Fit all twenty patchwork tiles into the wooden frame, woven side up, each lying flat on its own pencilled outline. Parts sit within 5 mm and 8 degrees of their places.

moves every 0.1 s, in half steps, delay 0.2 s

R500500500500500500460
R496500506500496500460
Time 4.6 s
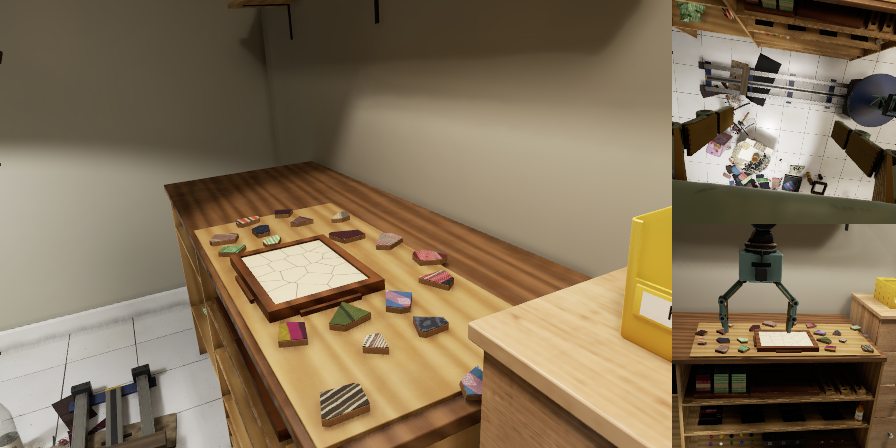C518 R337535458500600500542500409176e381377376

R494500516500488500460
R494500531500478500500
R497500543500470500460
R514502551500460500460
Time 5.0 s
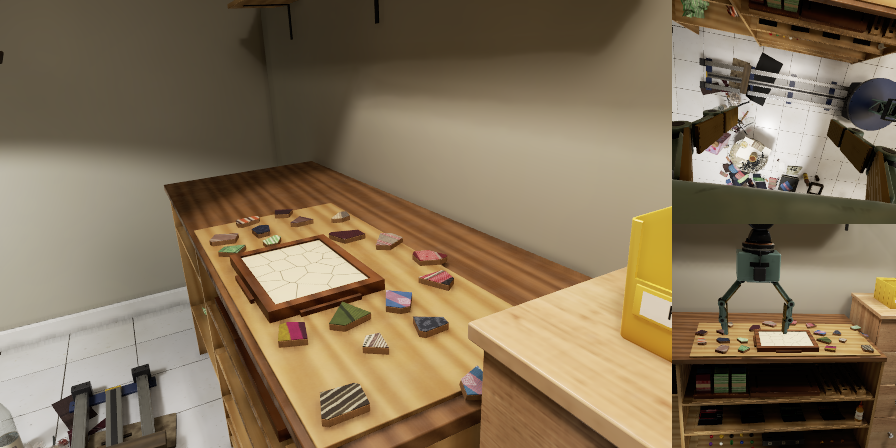C518 R336535460500600500547500412158e380378377

R541504552500452500460
R566502549501446502460
R581502543501440502460
R587504537503436501467
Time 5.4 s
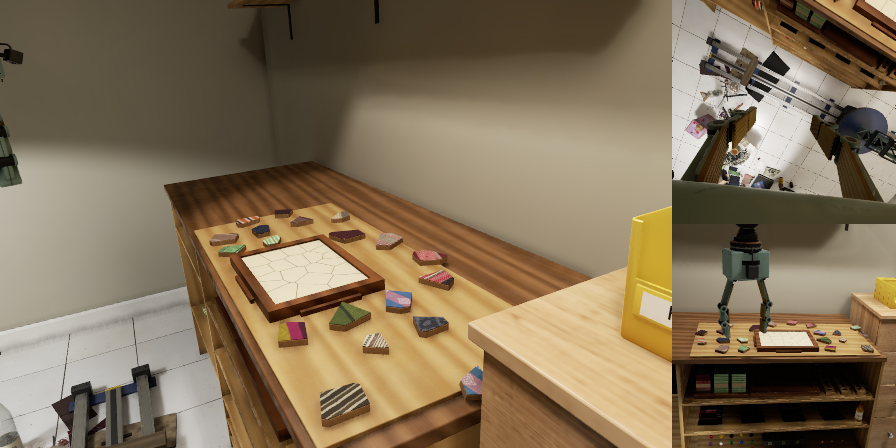C518 R344536471500600499576499435093e384383384

R590504534503434501500
R590502534502434499500
R589502537501436497500
R587504537501436497500
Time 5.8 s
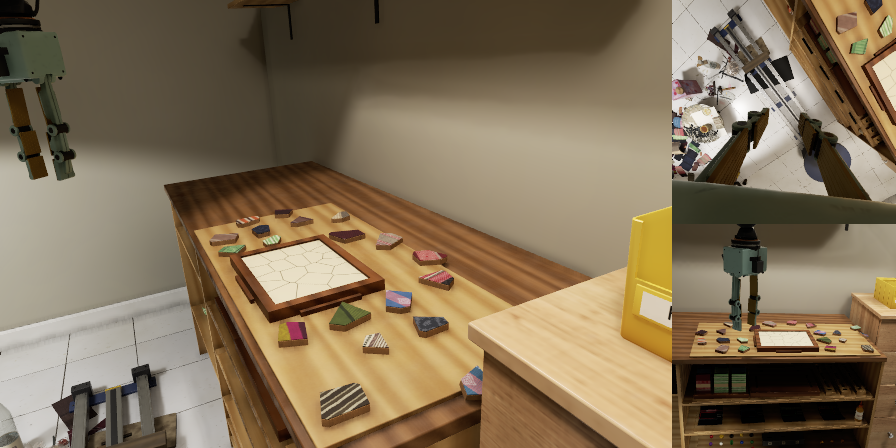C518 R360536478499600500596501472060e392383387

R589504537502434499500
R589504537502436499500
R589502537501436497500
R589502537501436497500
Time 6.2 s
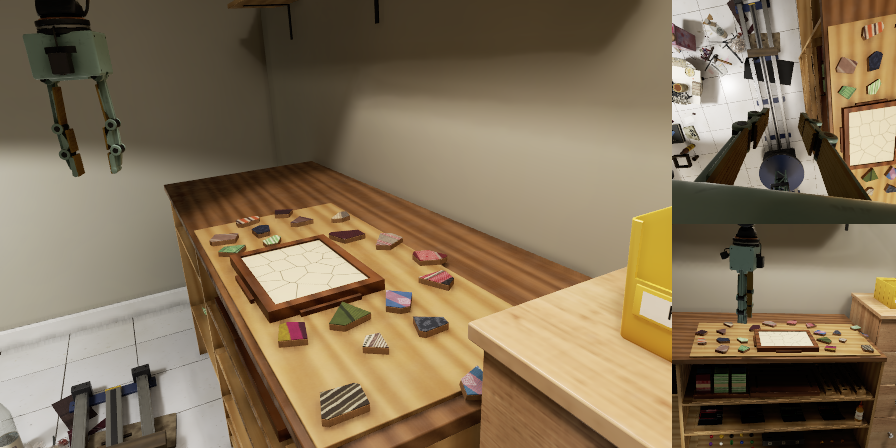C518 R379537486499600500598501520060e403384392

R589502537501434497500
R588504535502436499500
R589504537502436499500
R591504536501436497500
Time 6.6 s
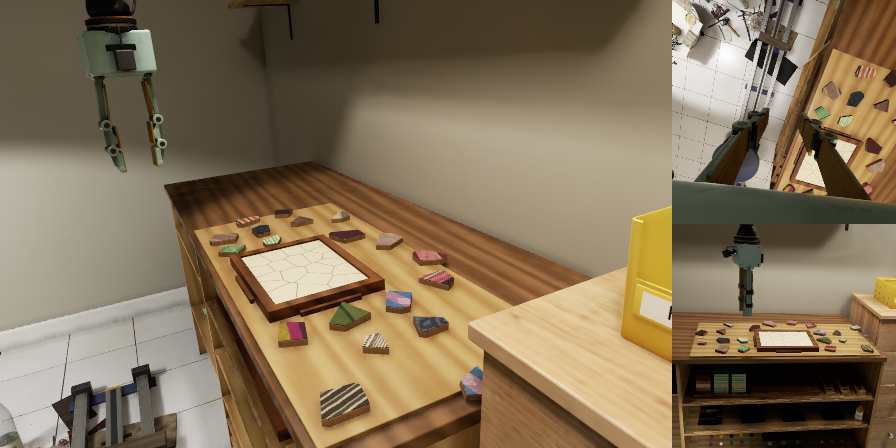C518 R400537494499600500574501567060e416387397

R589502537501434497500
R588504535502434499500
R589504537502436499500
R580504532502442499500
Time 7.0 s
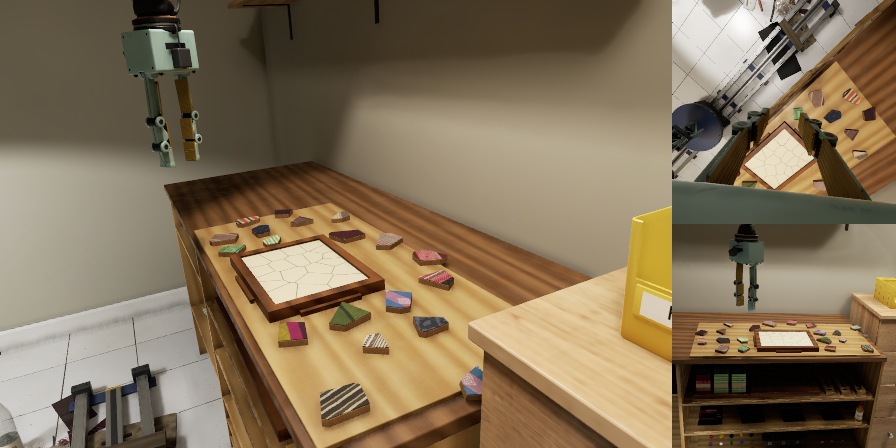C518 R416538501499600499540501592060e424391401

R565502528503452497500
R548502520503464497500
R532502512501476497500
R519502507502488499500
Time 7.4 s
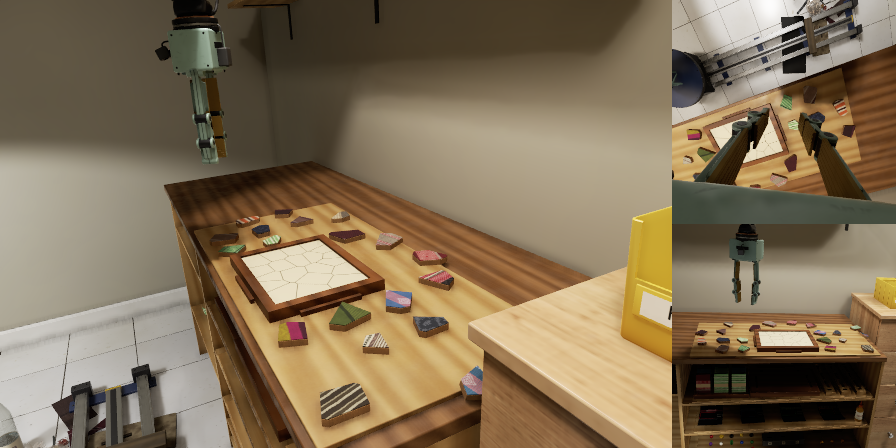C518 R433539508499600499498501600060e435396405

R508500503502496499500
hold
hold
hold
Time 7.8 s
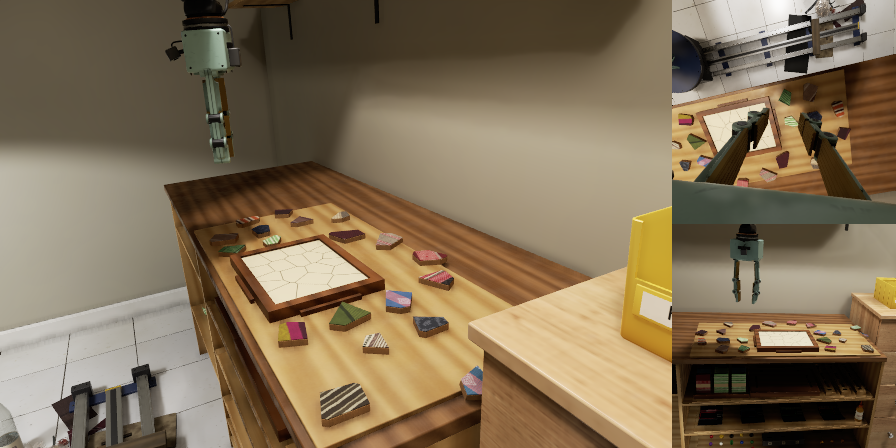C518 R435539509499600500492500600060e436396406

R500506500e497506499
R500516500e498516501
R500530500e498530501
R500538500e498538501
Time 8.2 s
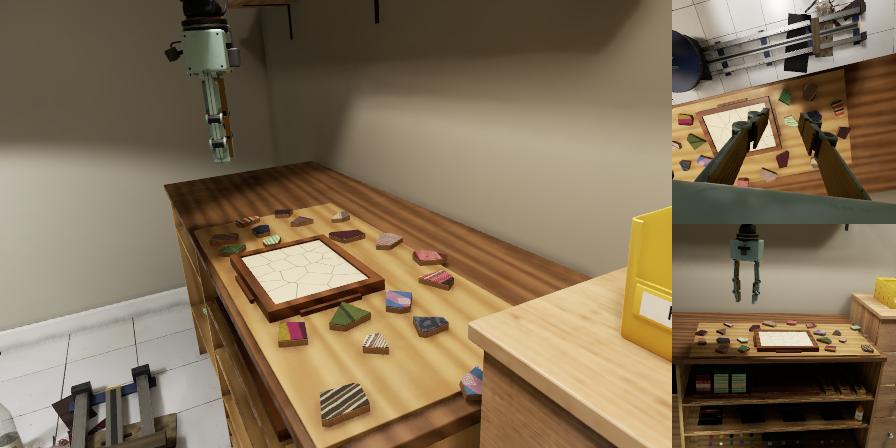C518 R435540509500600500492500600060e436397406

R500548500e499546503
R500552500e499546503
R500548500e499546503
R500546500e498544501
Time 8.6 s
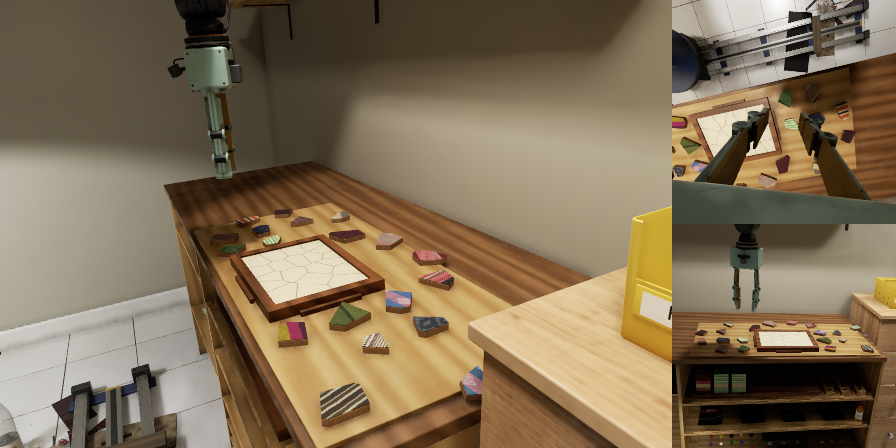C518 R435549509500600500492500600060e436404406

R500540500e499542498
R500546500e500544500
R500542500e500544500
R500544500e500544500
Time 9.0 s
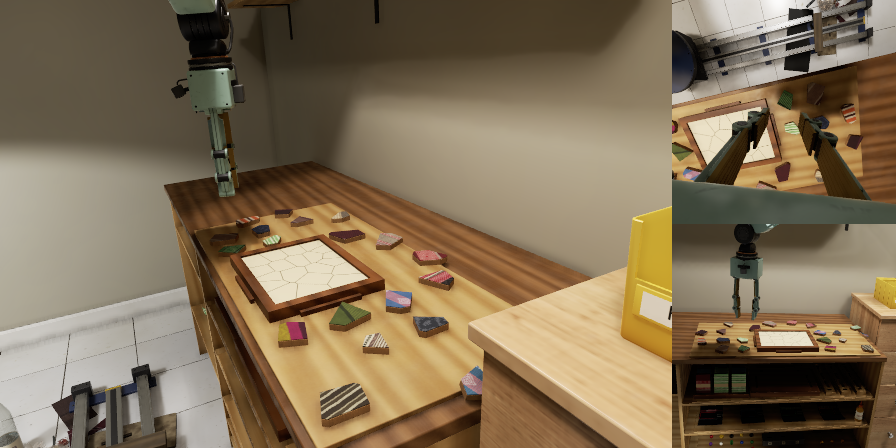C518 R435559508500600500492500600060e436416406

R500542500e500544500
R500544500e498544501
R500544500e498544501
R500542500e500544500
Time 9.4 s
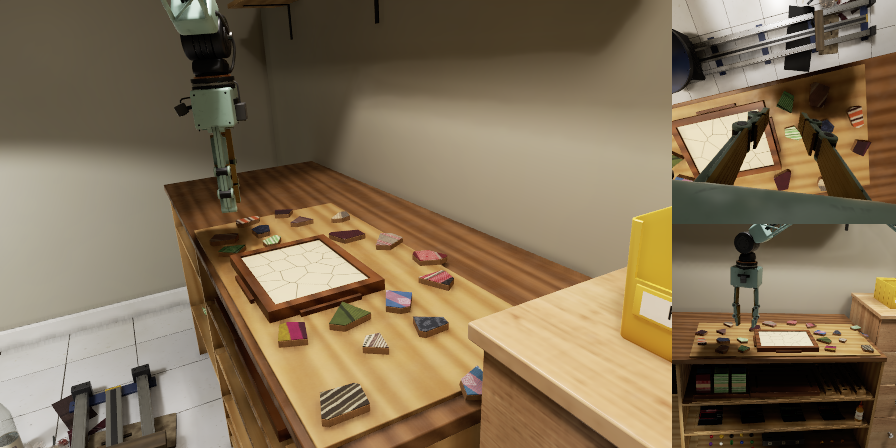C518 R435569509500600500492500600060e436425406

R500544500e500544500
R500544500e500544500
R500544500e500544500
R500542500e500544500
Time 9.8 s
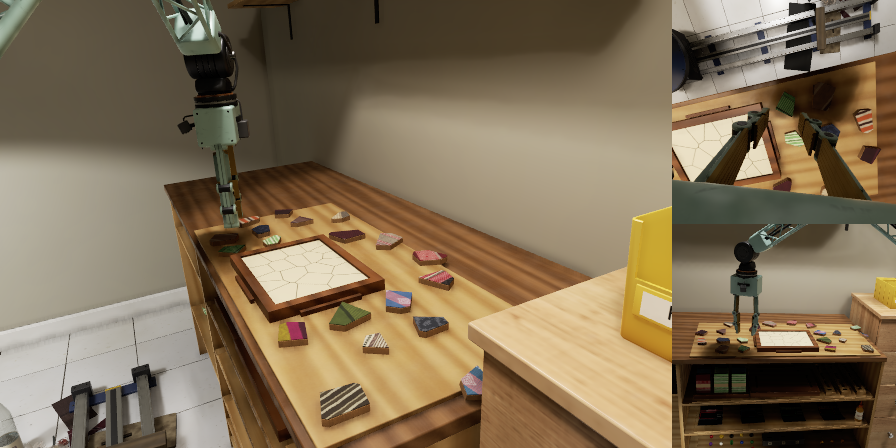C518 R435577508500600500492500600060e436432406

R500542500e500544500
R500538500e499542498
R500528500e498534496
R500514500e499520498
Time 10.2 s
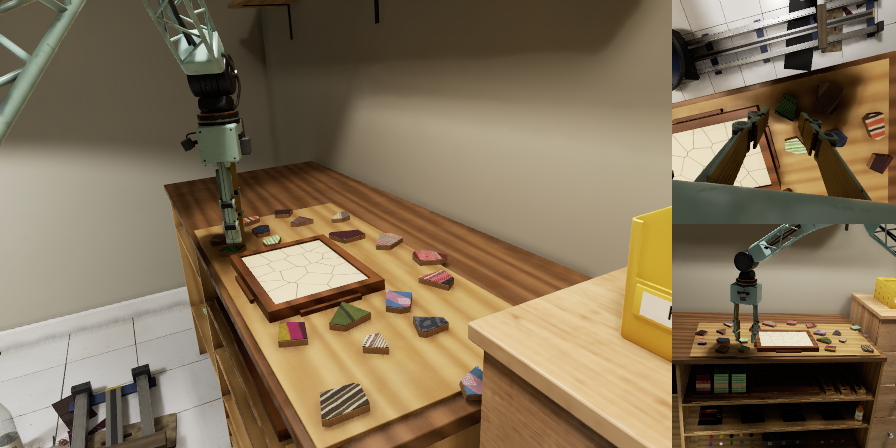C518 R435586508500600500492500600060e436441406

hold
hold
hold
hold
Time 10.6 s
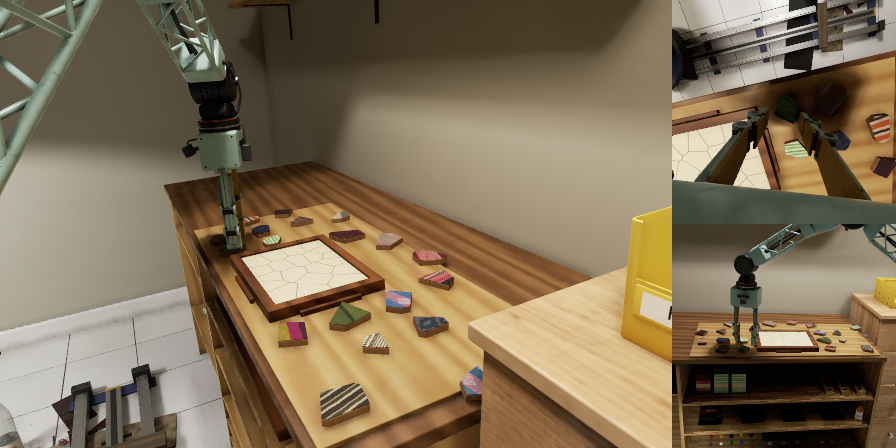C518 R435588509500600500492500600060e436446405

R500502500
R498502501
R494506501500498500500
R491512500
R494516501
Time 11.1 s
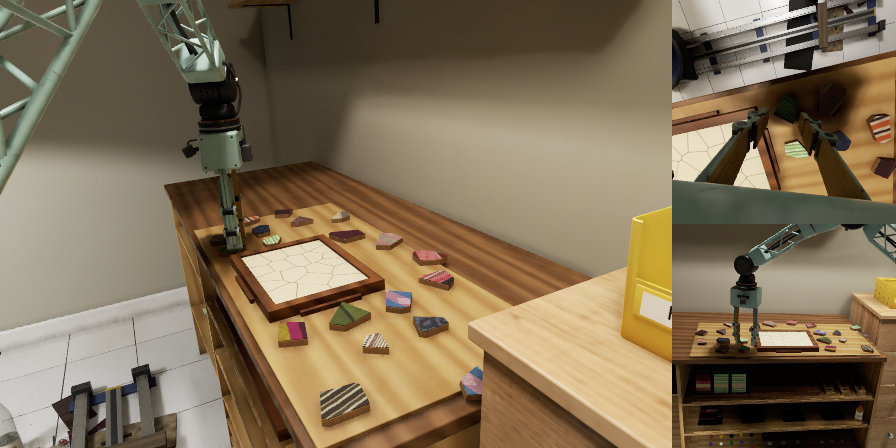C518 R435589509500600500492500600060e436446406

R498518501
R500516500
R500514500
R500508500
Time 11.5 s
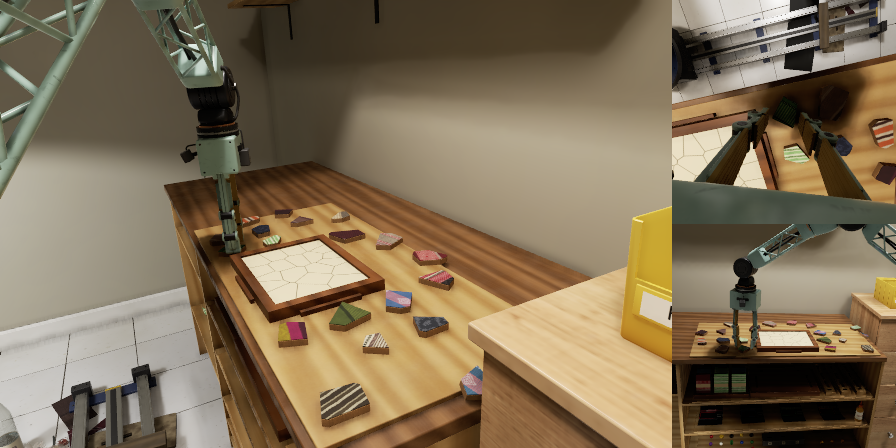C518 R434592509500600500492500600060e435448407

R500504500500500500460
R500502500500500500460
R500502500500500500460
R500500500500500500460
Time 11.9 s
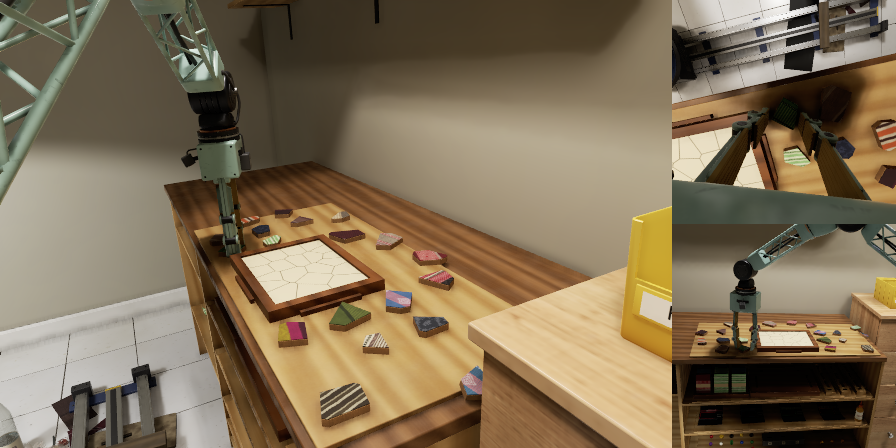C518 R434593509500600500492500600059e435449407

R500500500500500500490
R500500500500500500490
R500494500500500500490
R500478500
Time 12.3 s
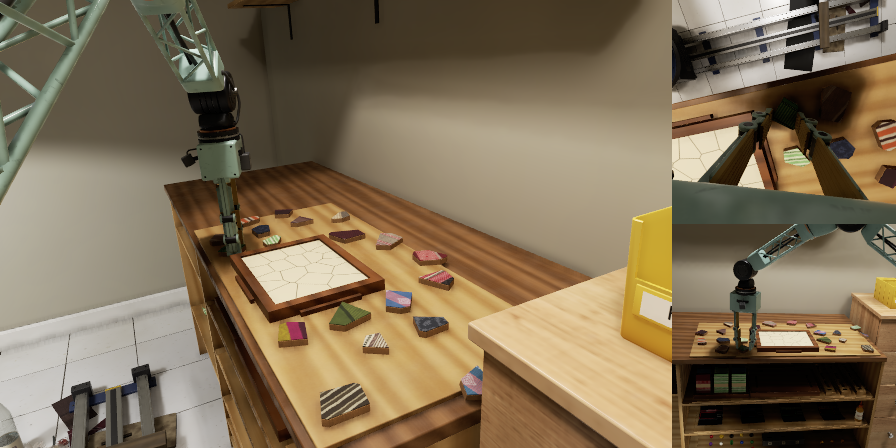C518 R434594509500600500492500600046e435449407

R502464499500506500500
R508456499500518500500
R516460497500534500500
R526470495498554501500
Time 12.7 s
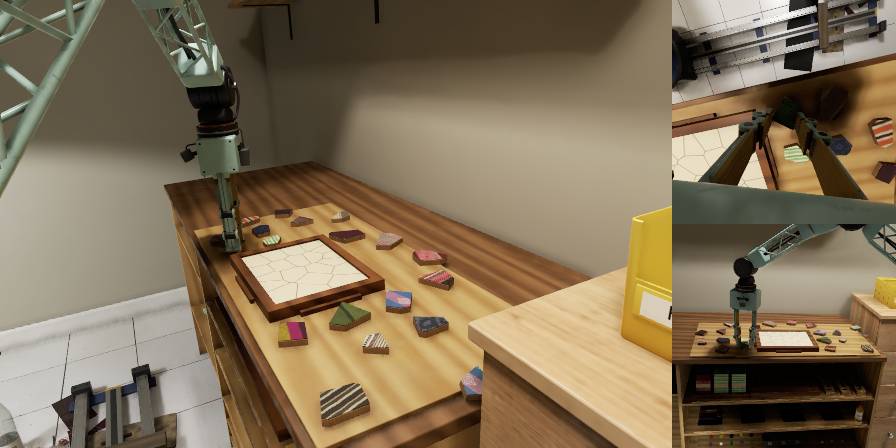C518 R434588509500600500495500600046e435445405

R535480495498566501500
R541486494500570500500
R543490494500568500500
R545496493499568498500
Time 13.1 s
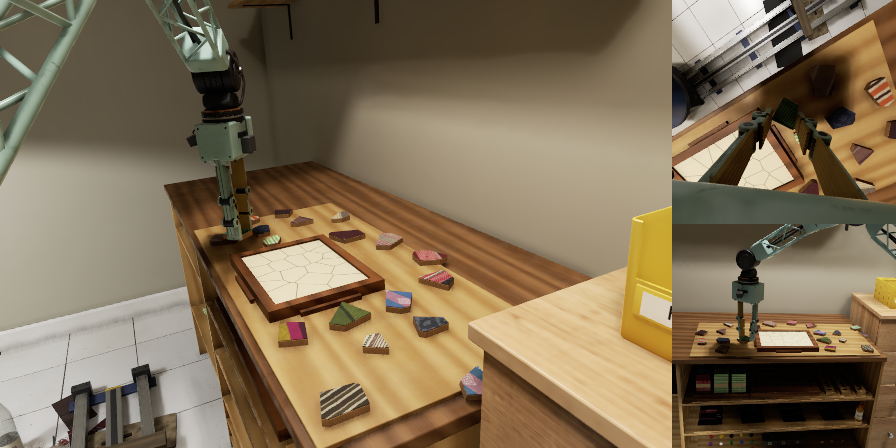C518 R440582508500600500535500594046e439442403

R547500492499570498500
R545502493499570498500
R547500492499568498500
R547500492500568500500
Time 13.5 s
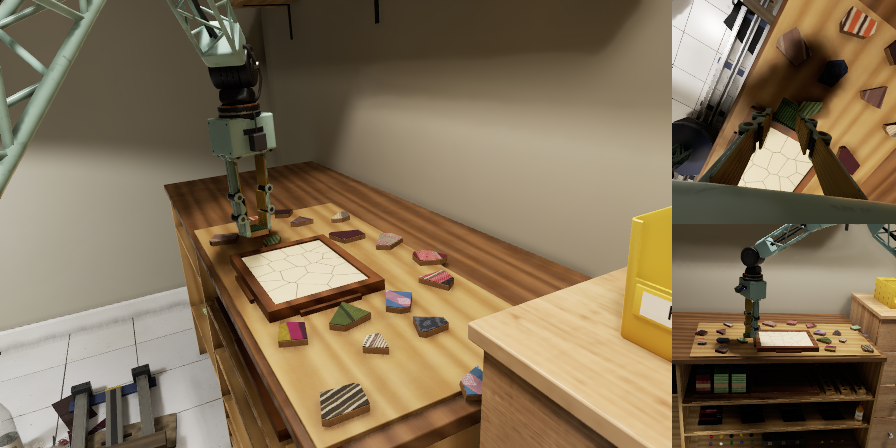C518 R450582506500600500577500564046e444441402

R545500493500570500500
R545500493500570500500
R547500492499568498500
R547500492499568498500
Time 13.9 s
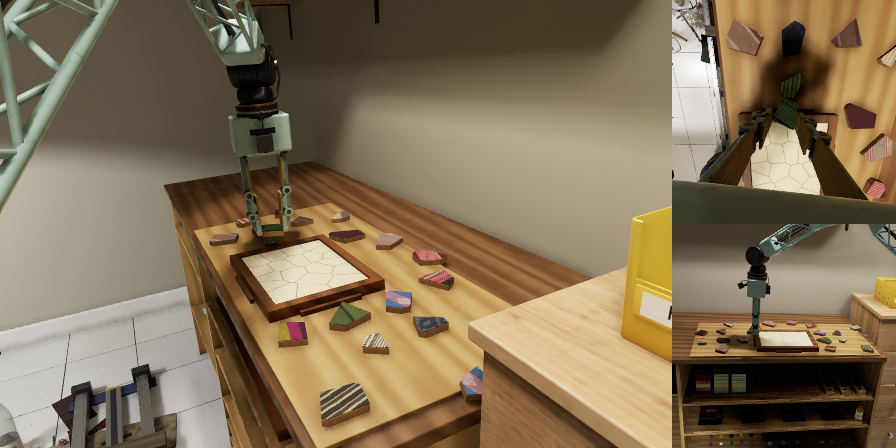C518 R458581505500600500597500525046e449441401

R545500493499570498500
R545500493500570500500
R541502494502566499500
R537508494502558499500
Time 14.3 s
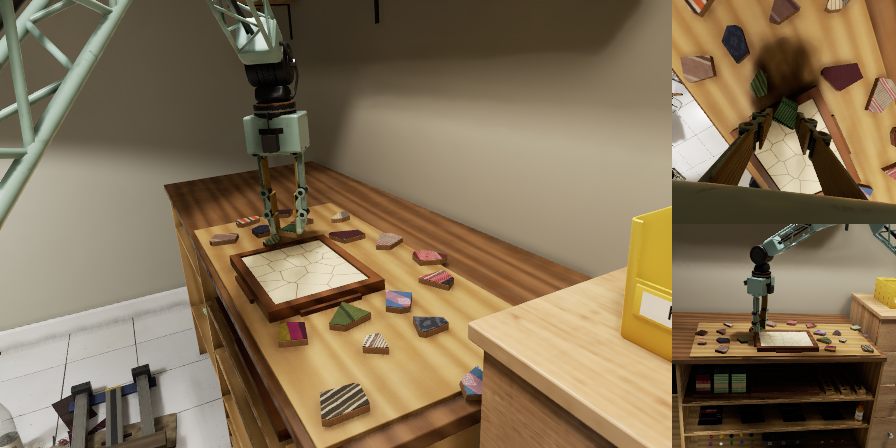C518 R469582503500600500594500467046e455441400

R529512496499544498500
R518512496499528498500
R508510499499514498500
hold
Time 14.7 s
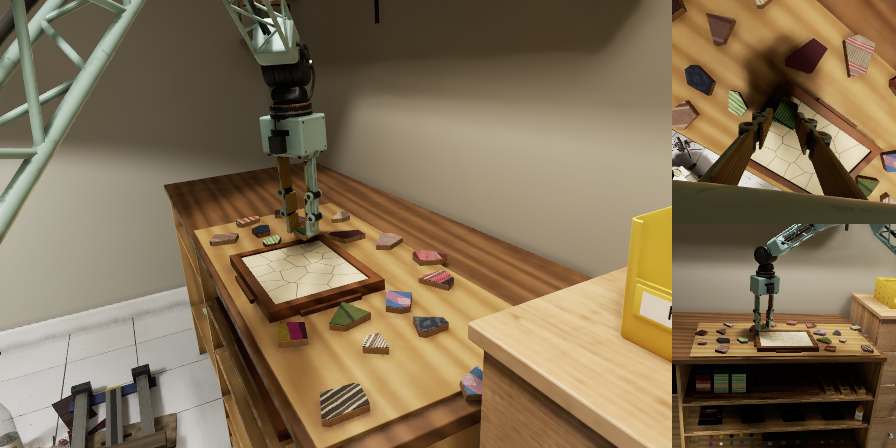C518 R476583502500600500577500436046e459441400

R500502500502502499500
hold
hold
R500512500498500501500
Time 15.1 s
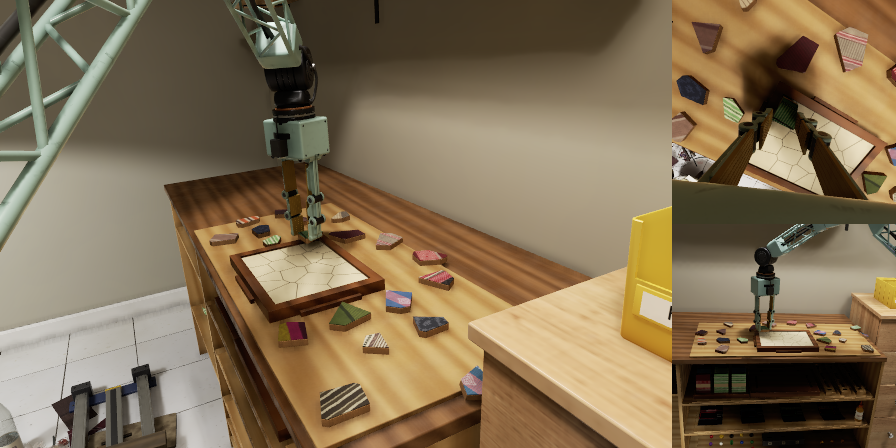C518 R477584502501600500572500431046e459441400

R500524500
R501526502
R501516502
R502506504
